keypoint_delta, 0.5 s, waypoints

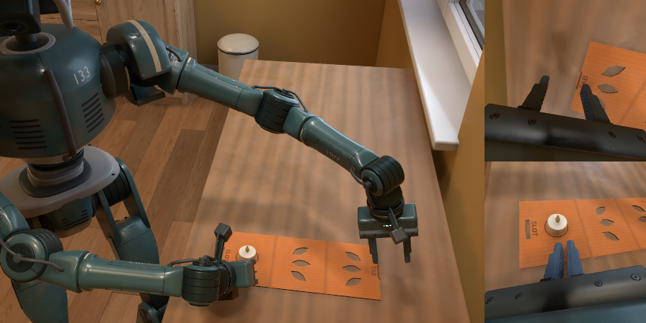R -6 837 727, 34 63 70, 94 -31 -18, 7. L 300 819 744, 22 97 -6, -96 23 16, 52. Base. Camera 1717, -1 61 79, 100 1 0

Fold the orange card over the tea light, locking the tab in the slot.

R506505502493501501501498501 L525526492506500515503498502 B500500500
